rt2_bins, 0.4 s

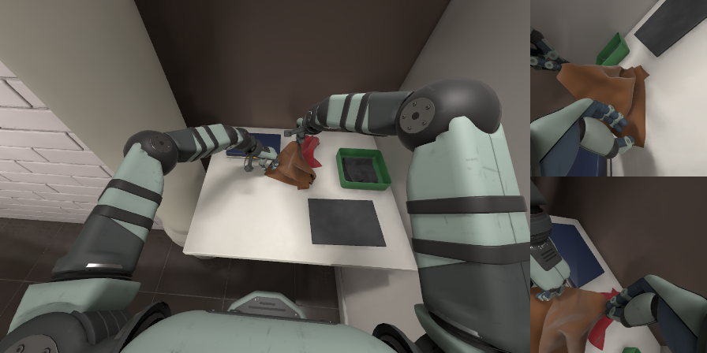R 652 -75 165, -1 0 -100, 99 17 -1, 0, tips 12 33 105, 20 40 105, 5 41 106, -8 36 47. L 617 32 43, 1 0 -100, -41 91 0, 15, tips 13 -25 104, 20 -53 105, 6 -53 105, -8 -34 56. Base. Head 5 54. Camera 129 6 670, 58 5 -82, 8 -100 0

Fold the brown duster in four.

0 128 128 128 128 128 128 255 128 128 128 128 128 128 128 128 128 128 128 128 129 126 126 128 129 127 205 128 128 128 128 128 128 128 128 128 128 128 128 128 128 128 128 128
